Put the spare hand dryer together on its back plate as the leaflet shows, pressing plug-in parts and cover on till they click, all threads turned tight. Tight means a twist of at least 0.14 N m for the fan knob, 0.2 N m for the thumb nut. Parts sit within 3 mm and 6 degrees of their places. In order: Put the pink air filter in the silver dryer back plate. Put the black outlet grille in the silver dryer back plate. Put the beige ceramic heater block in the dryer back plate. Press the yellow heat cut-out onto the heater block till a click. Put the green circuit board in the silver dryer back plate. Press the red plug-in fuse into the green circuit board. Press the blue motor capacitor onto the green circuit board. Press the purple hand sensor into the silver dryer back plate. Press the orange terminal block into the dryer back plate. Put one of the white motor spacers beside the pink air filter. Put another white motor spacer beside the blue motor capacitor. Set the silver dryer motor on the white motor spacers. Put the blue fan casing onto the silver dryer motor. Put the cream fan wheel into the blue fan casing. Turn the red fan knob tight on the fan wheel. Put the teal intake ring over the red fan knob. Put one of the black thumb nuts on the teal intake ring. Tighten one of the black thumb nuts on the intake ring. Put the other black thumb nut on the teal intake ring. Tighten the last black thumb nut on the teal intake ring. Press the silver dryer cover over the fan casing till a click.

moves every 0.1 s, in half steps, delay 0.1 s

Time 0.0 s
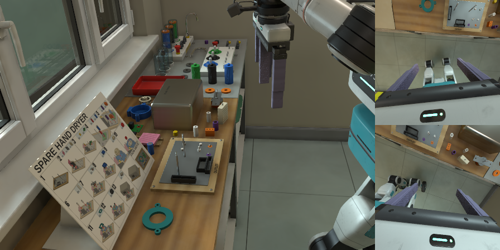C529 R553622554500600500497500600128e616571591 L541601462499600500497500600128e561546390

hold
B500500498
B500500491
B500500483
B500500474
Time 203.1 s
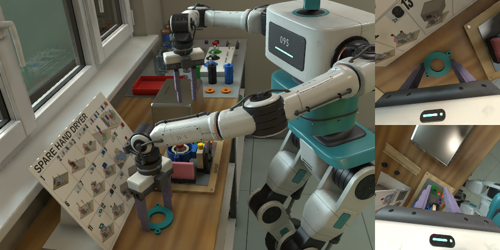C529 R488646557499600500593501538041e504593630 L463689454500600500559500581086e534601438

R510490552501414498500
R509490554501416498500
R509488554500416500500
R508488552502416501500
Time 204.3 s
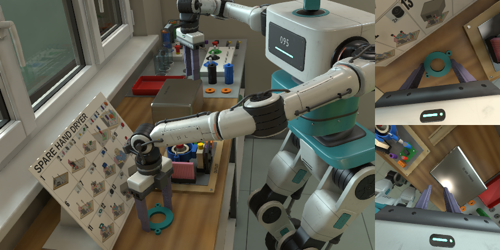C529 R494639589499600500448500586041e528592653 L463688454500600500559500581086e534601438

hold
hold
hold
L500490500
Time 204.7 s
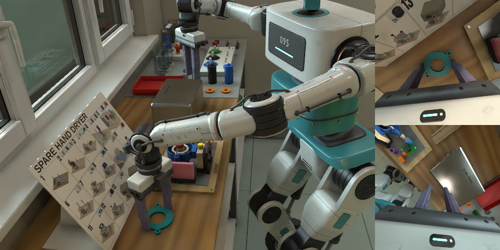C529 R494639589500600500446500584041e528592653 L463688454500600500559500581086e534601438

L499478502
L502462510500502500500
L508450521
L513440541500506500500e501458492
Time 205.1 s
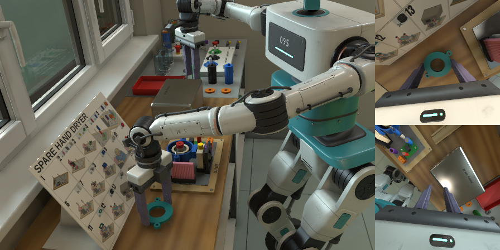C529 R494639589500600500446500584041e528592653 L463681456499600500560501580086e534597436

L519438561501508498500e498456499
L522440571501508498500e497458507
L523442573501510498500e498464510
L524442576501510498500
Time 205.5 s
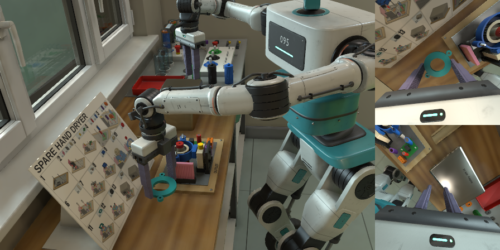C529 R494639589500600500446500584041e528592653 L468667471500600500565500576086e534588436

L524448580500510500500
L524460585500510500500
L525474587501510498500
L526488590501510498500e488490538
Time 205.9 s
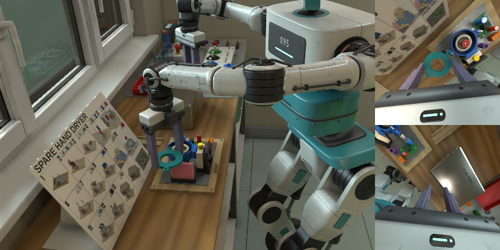C529 R494639589500600500446500584041e528592653 L473658489500600500571500571086e532583442

L527498593502512501500e486490542
L526504586502512501500
L523506573500510500500
L514506548
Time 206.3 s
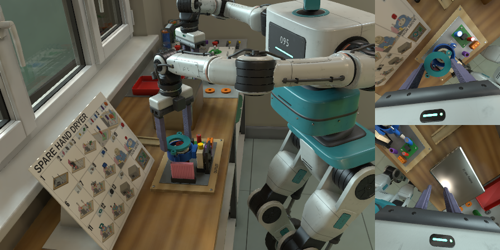C529 R494639589500600500446500584041e528592653 L479659508500600500577500564086e529582452

L507506525502502501500
L503506508
hold
hold
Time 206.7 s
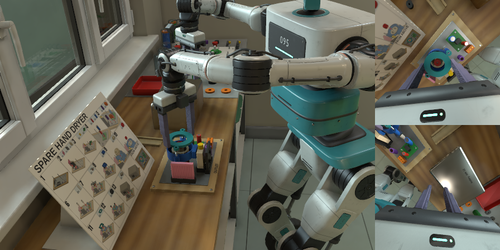C529 R494639589500600500446500584041e528592653 L480660511499600501577500564086e528583453

hold
L499502502
L497508501498500499500
L497514501
L498518499
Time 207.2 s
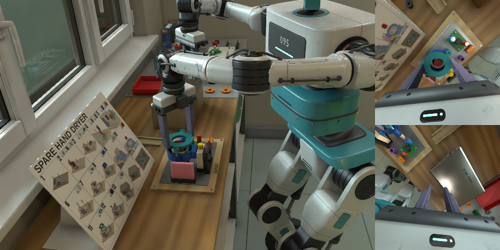C529 R494639589500600500446500584041e528592653 L480661511500600500577500564086e528583454

L500520500
L500520500
L500518500
L500512500
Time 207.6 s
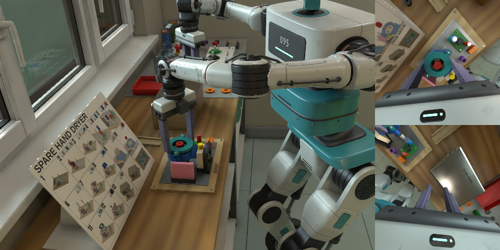C529 R494639589500600500446500584041e528592653 L480666511500600500577500564086e528586454

L500506500
hold
hold
L500502500500500500512
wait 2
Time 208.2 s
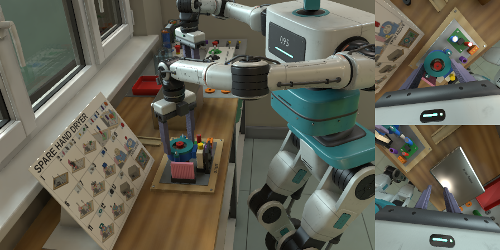C529 R494639589500600500446500584041e528592653 L480666511500600500577500564090e528587454

hold
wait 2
L500494500
L500486500
L500474500
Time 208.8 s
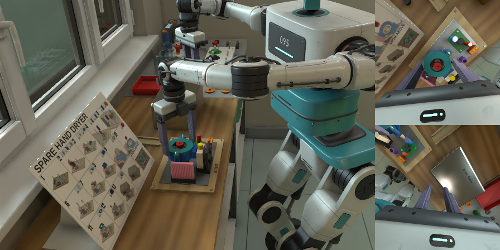C529 R494639589500600500446500584041e528592653 L480666511500600500577500564098e528586454

L500462500e501474503
L500460500
L500470500
L500484500
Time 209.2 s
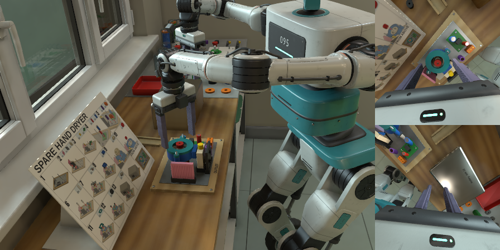C529 R494639589500600500446500584041e528592653 L480659511499600500577501564098e528582454

hold
L500498500
hold
hold
B500500498
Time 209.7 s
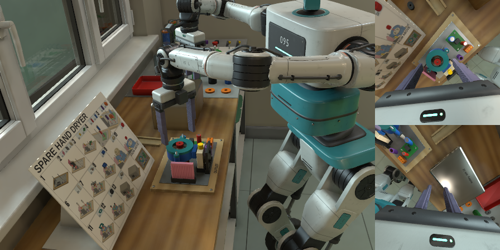C529 R494639589500600500446500584041e528592653 L480657511500600500577500564098e528581454

B500500492
B500500483
B500500473
L499500502 B500500465
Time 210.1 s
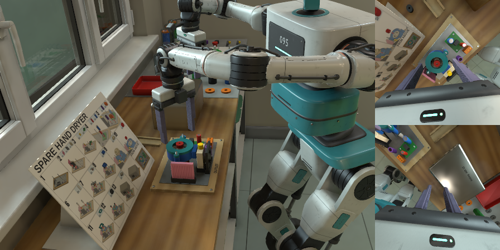C529 R496639593500600500449500586041e534592656 L479657515500600500579500561098e525581458

R501500503 B500500457
L501500503500502500500 B500500449
L501500503 B500500442
B500500437
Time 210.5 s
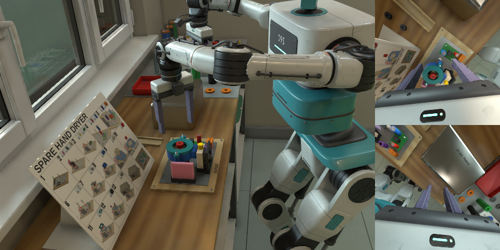C529 R505639607500600500462500592041e554592664 L478657533500600500587500548098e514581470

B500500432
B500500427
R502500501 L499500502 B500500423
R502500501500502500500 B500500421
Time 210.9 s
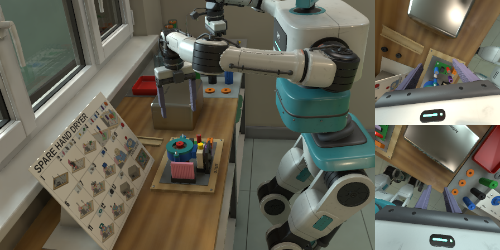C529 R524639625500600500483500598041e584592671 L481657558500600500596500529098e503581490

B500500420
B500500420
B500500421
B500500422
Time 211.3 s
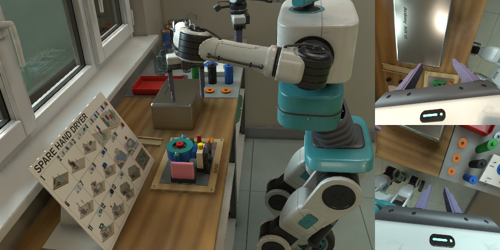C529 R546639639500600500505500600041e611592671 L489657583500600500600500507098e497581509

B500500425
B500500429
B500500434
B500500439
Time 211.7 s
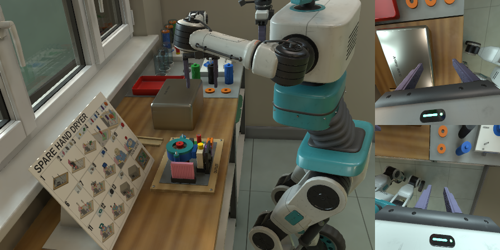C529 R572639648500600500528500596041e642592664 L504657607500600500599500484098e494581532

B500500446
B500500453
R498500499 L499500497 B500500460
B500500469
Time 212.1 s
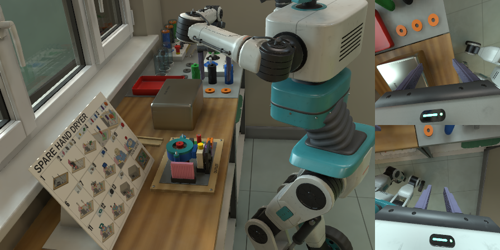C529 R593639651500600500545500589041e667592653 L519657623500600500594500466098e496581553

R497500501 B500500478
R497500501500498500500 B500500487
L498500499 B500500495
hold
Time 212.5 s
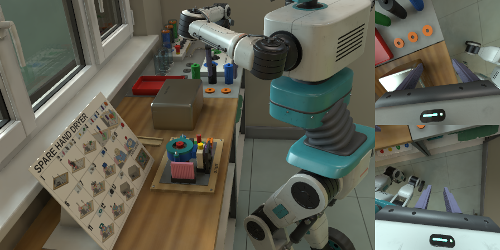C529 R600639651500600500550500587041e672592649 L525657627500600500592500461098e497581557

hold
hold
L498500499500498500460
L490500489500488500460
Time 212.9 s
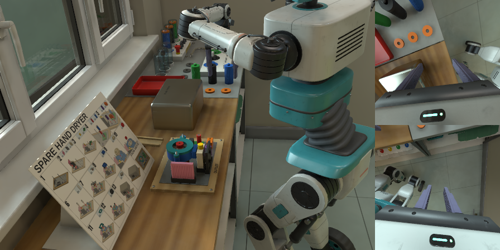C529 R600639651500600500550500587041e672592649 L524657627500600500592500461098e496581557

L475498476499476502460
L453496458497454501460
L434496441497434501480
L426498430497424501500e446482433
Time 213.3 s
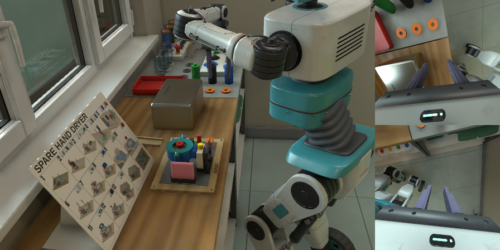C529 R600639651500600500550500587041e672592649 L517656620499600499599501486058e488580549

L423496427496422500500e452480431
L423494427495420502500e457484429
L423496427497420503500e462488431
L421496426496420505500e468488429
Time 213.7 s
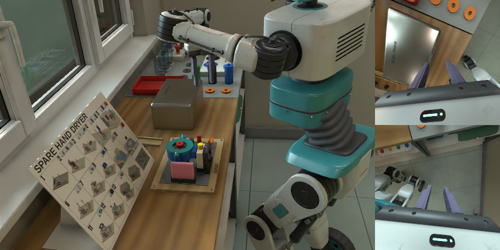C529 R600639651500600500550500587041e673592649 L500655604499600497589502545055e478576532

L420494428496420505500e472490429
L420494428496420505500e477492429
L421496426496420505500e481492428
L423496427498420505500e485494430
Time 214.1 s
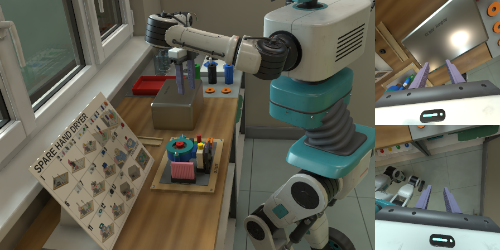C529 R600639651500600500550500587041e672592649 L484654590498600495554505584055e474574520

L423496427497420507500e489496436
L422496429497420507500e492498438
L422496429497420507500e495500441
L421494426497420507500e498500445
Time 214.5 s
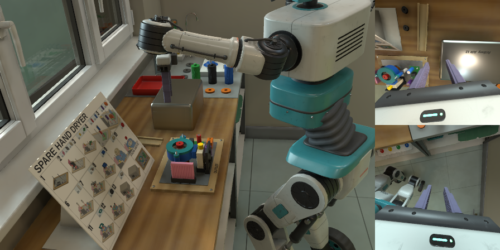C529 R600639651500600500550500587041e672592649 L465653572498600492487508599055e471574502

L421494426496420509500
L422496429498420510500
L422496429498420510500
L422496429498422510500
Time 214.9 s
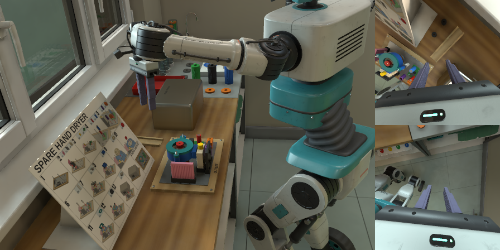C529 R600639651500600500550500587041e672592649 L450653558498599489438507578055e471574493

L426498430497426512500e504498471
L440510443498438510500
L456522461499456508500
L475538478498476504500
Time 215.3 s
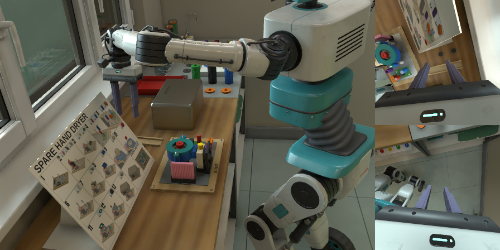C529 R600639651500600500550500587041e672592649 L433653542498599487404502529055e471576486

L491550492499492502500
L498556499
L502556501
L502556501
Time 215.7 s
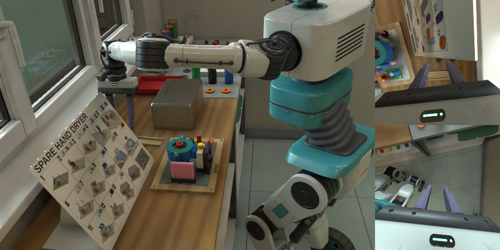C529 R600639651500600500550500587041e672592649 L431664540497599486403501522055e470581487

L500556500
L500554500
L500550500
L500536500
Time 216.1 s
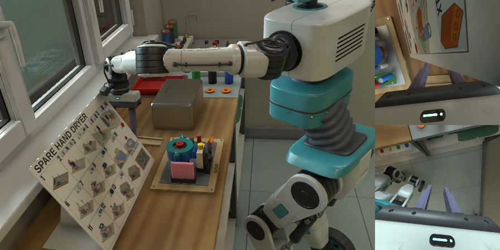C529 R600639651500600500550500587041e672592649 L431677540497599486403501523055e469586489

L499522502
L499510502
hold
hold
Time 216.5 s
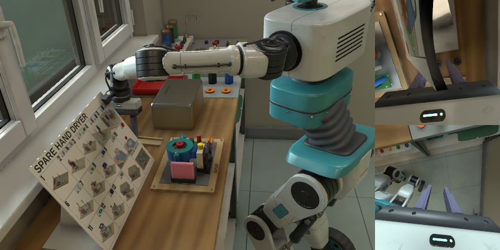C529 R600639651500600500550500587041e672592649 L431681540497599486403500523055e469587490

L500506500
L498512499
L498522499500498500500
L498526499
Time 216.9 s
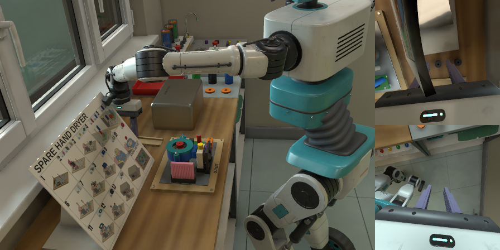C529 R600639651500600500550500587041e672592649 L430684540497599487403500522055e469588490

L500522500
L499516502
L499508502
hold
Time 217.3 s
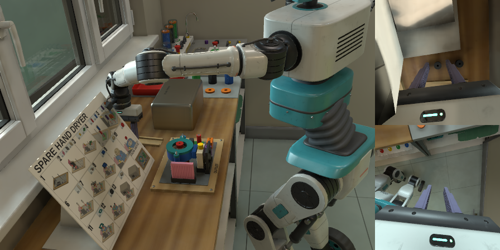C529 R600639651500600500550500587041e672592649 L430687540497599487402500522055e469590491

hold
L501500498500500500460
hold
hold
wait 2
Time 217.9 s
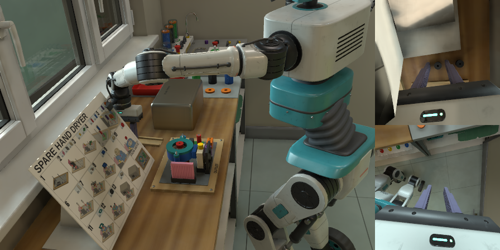C529 R600639651500600500550500587041e672592649 L430687540497599487402500522027e469590491

hold
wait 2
L500492500
L500478500
L500460500
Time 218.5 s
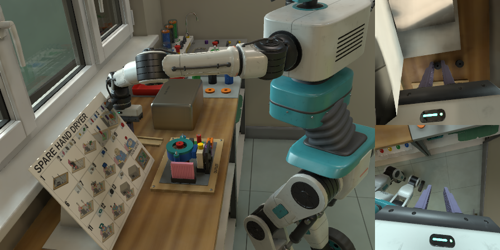C529 R600639651500600500550500587041e672592649 L430686540497599486402500522023e469589490

L499444502
L500436500
L500432500
L500432500
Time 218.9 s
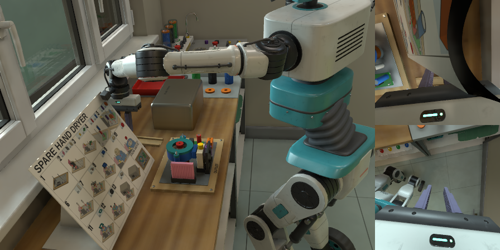C529 R600639651500600500550500587041e672592649 L430676540497599487402500522023e469586488

L500432500
L500434500
L500432500e506470496
L506428496
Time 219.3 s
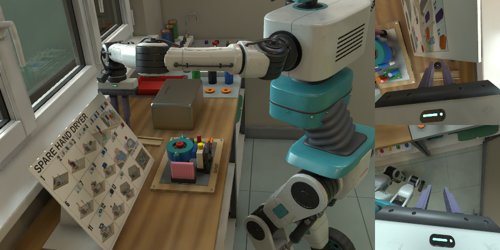C529 R600639651500600500550500587041e672592649 L430659540497599487402500522023e471579485

L513420490500498500500
L519414482500496500500
L526412476498496499500
L536434468498494499500
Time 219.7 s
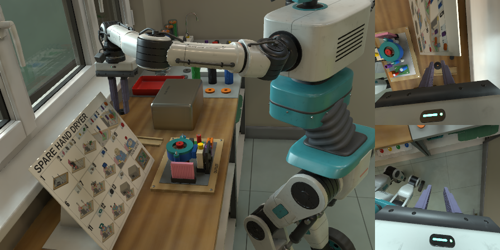C529 R600639651500600500550500587041e672592649 L433640537497599487402500520023e473574480

L545464461498492499500
L555502450499490497500
L563530440501488498500e523528427
L569542436501488498500
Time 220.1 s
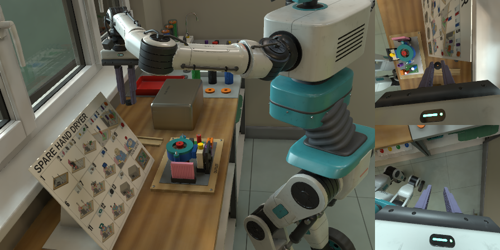C529 R600639651500600500550500587041e672592649 L443634529498599486401500515023e476576471

L571544437499488497500
L571546437499488497500
L569546436498488499500
L569544436498488499500
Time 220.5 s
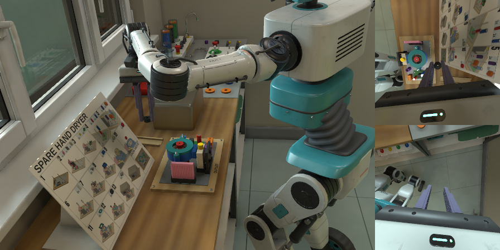C529 R600639651500600500550500587041e672592649 L458644515499599487400500506023e483586454

L568544438501488498500
L563544445501490498500
L554540452498492499500
L536530468498494499500
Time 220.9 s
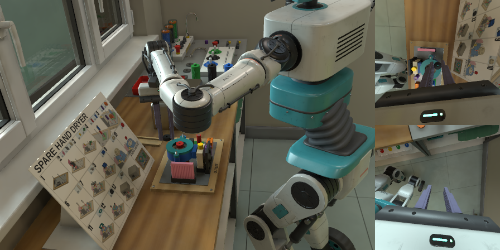C529 R600639651500600500550500587041e672592649 L474655501500599487400500497023e498600438

L518520484
L507510494499498497500
hold
L500500500500500500500
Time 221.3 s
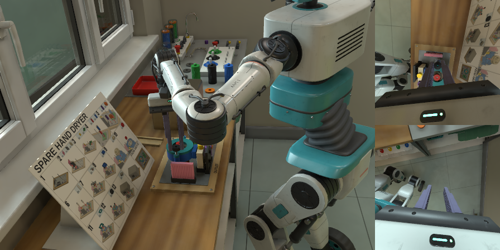C529 R600639651500600500550500587041e672592649 L478659497501599486400500494023e501602436

hold
hold
L497502501
L496504500499502502500
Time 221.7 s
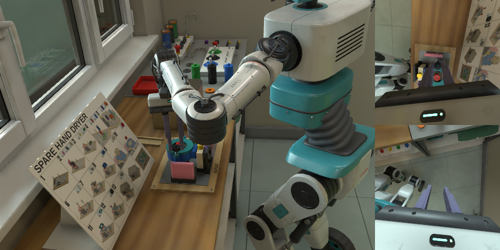C529 R600639651500600500550500587041e672592649 L478659497501599486400500494023e501602436

L496506500499504502500
L499508502502508501500
L500510500502512501500
L500510500500516500500
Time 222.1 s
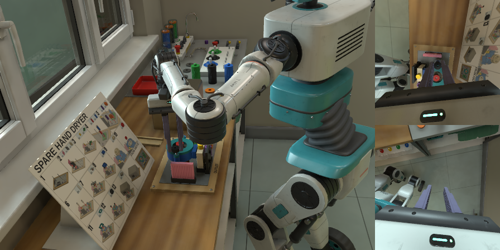C529 R600639651500600500550500587041e672592649 L477660497500599487400499499023e502602435

L500508500500518500500
L498508499500518500500
L500506500500518500500
L499504502500518500500
